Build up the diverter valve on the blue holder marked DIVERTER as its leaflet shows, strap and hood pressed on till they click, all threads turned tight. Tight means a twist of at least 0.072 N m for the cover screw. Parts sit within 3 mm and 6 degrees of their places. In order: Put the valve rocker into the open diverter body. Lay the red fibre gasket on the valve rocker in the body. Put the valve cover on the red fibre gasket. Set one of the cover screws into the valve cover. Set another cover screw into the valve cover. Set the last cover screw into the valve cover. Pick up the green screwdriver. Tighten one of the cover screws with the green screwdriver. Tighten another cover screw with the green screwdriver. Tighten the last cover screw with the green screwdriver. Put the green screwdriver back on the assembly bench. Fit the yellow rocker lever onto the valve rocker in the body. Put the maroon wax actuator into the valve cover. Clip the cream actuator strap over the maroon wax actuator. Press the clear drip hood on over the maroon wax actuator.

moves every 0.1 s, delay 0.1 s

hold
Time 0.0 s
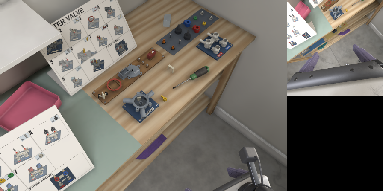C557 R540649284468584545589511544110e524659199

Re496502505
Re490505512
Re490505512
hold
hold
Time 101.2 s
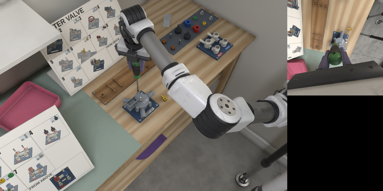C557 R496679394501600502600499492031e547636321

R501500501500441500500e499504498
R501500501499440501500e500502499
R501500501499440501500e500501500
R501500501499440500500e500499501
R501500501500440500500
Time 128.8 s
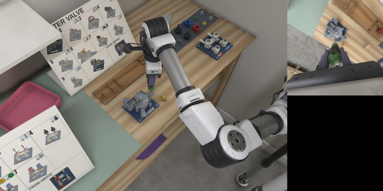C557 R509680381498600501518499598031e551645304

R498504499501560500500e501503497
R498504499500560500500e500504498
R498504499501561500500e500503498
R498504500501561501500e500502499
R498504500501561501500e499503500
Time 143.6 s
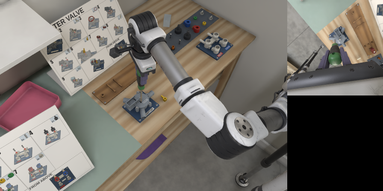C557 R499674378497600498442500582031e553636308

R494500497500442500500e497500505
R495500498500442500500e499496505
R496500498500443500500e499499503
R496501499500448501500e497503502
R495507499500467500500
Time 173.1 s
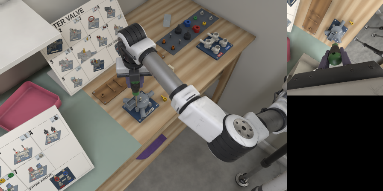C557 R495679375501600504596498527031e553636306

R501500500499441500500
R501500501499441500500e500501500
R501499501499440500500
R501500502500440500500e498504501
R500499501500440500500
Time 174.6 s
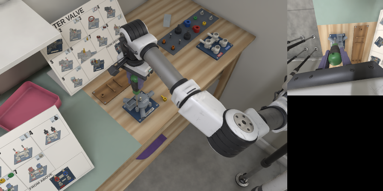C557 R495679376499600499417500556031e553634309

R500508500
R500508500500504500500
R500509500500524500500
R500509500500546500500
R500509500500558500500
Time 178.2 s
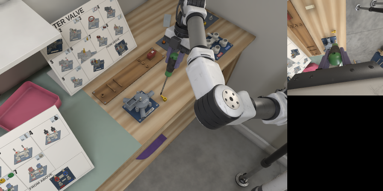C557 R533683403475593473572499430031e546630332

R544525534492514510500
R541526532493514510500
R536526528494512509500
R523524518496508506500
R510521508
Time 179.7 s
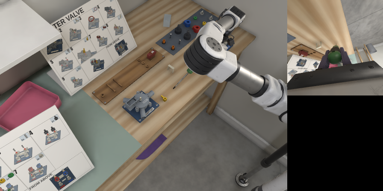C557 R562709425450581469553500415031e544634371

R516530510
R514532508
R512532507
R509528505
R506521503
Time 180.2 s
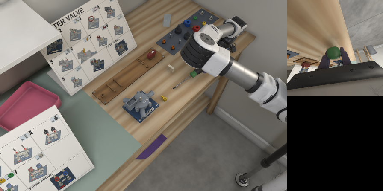C557 R568725429450581469553500415032e544643383

R503512502
hold
hold
hold
R500501500
R501504500
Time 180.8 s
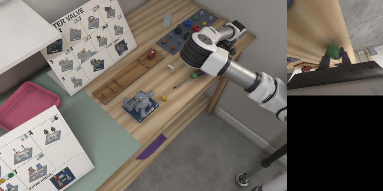C557 R569728430451581469553500415031e544645384

R501506500
R501506500
R500506500
R500506500
R500506500
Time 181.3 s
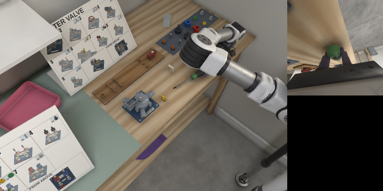C557 R569731430451581469553500415032e544647385

R501507500
R500500500
hold
hold
hold
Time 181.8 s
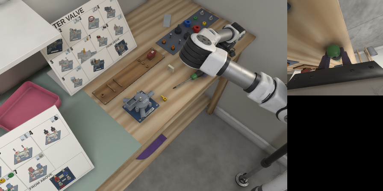C557 R569731430451582469553500415032e544647385

hold
hold
R500500500500500500514
hold
hold
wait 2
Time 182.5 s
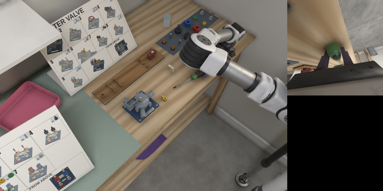C557 R569731430451582469553500415045e544647385

hold
hold
hold
R500488500
R499475499500499499481
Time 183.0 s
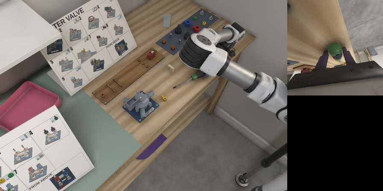C557 R569729430451582469553500415045e544646385

R494468493503492496500
R488471486506484492500
R481483479511474488500
R478496475516466485500
R475502473520462485500
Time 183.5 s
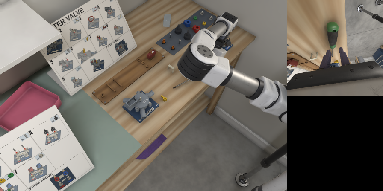C557 R562718421476592470579501438026e539641360

R473503473522461487500e495520410
R471502474524461491500e504523409
R469502475525462495500
R467501476525462498500
R465500476525462501500
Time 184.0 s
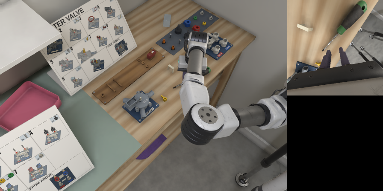C557 R547719408499600507600500504026e543652314

R463499475525462505500
R463500474524462508500
R466501476521464511500
R471503480517469511500
R481510487510481507500
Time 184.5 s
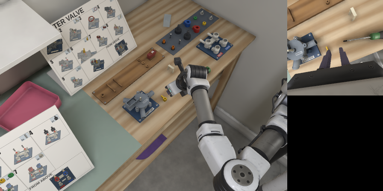C557 R529720395469588537576500564026e562662285

R491516493
R498513498500499501500
hold
hold
hold
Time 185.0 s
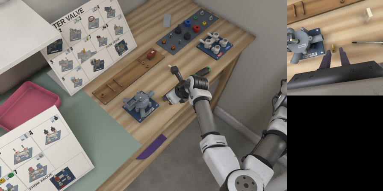C557 R526724393464586537572500569026e564666283

hold
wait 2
R497507498500500500496
R495514496
R497516496500500499500
R500514498
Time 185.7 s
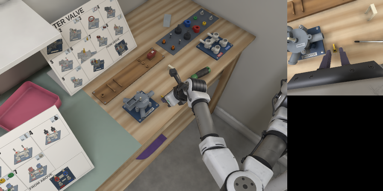C557 R525728392465586537572499569022e564669282

R500509500
R500503500
hold
R500500500500500500477
R500500500
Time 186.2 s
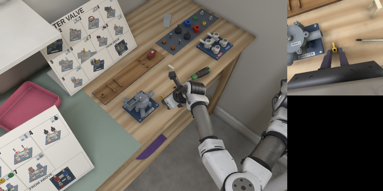C557 R525731392465586537572499569013e564670282

hold
hold
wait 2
R500488500
R499475500
R495461498
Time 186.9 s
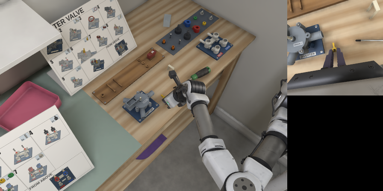C557 R525726392465586537572499569012e564667282

R488454496500499500500
R472457490
R459466485500498500500
R452478482500498500500
R455489482500498501500
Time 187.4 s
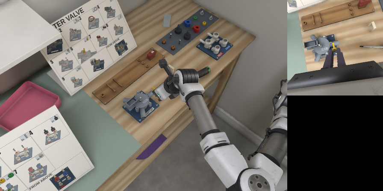C557 R510706386465586537571499571012e566658282

R471502488
R488512495
R497511499
hold
hold
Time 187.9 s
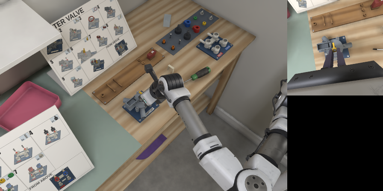C557 R502709383464586536570499571012e566661282

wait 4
R496501502
R492503504499500499500
R492505504
R494506502
R498504500500501501500
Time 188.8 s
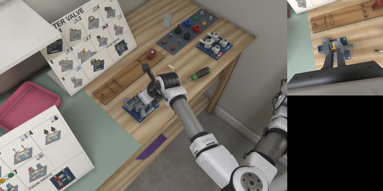C557 R499710384465587535570499571012e563661284

hold
R500500500500500500500
hold
hold
hold
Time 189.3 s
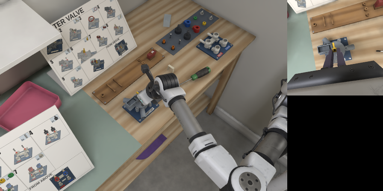C557 R499711384464586536570500571012e563662284

R500502499
R499504499
R500505500
R500506500
R500506500
R500506500
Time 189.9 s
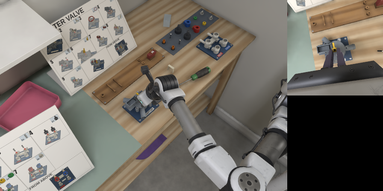C557 R499714384464586536570500571012e563663284

hold
hold
hold
R500500500500500500510
hold
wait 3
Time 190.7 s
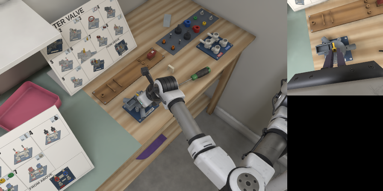C557 R499715384464586536570500571016e563663284

hold
hold
hold
R500488500
R500477504500498500509
R502475519500488500500
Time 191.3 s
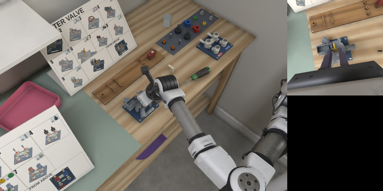C557 R499710384464586535570500572022e563661284

R504483537500477501500
R506494550500468502500
R507501556501463502500
R507504557501462503500
R508504557500462503500
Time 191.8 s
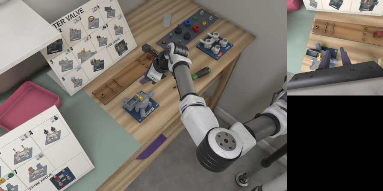C557 R502707409449585511522500598031e544649314

R509505557500461503500
R510504558500461503500
R510505558499462503500
R511505557499462503500
R511507553499464502500e515509590
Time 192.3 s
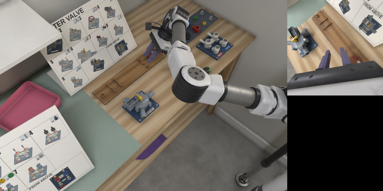C557 R507709439451583474454501589031e537651365

R511509546499468502500e523505580
R507513529500480502500e519501551
R503516513e509502522
R499512502
R500505500
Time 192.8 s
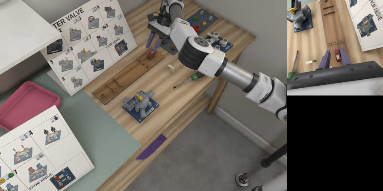C557 R510716452460582459429501570031e544652388

hold
hold
hold
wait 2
R500509502500500500496
R500517503
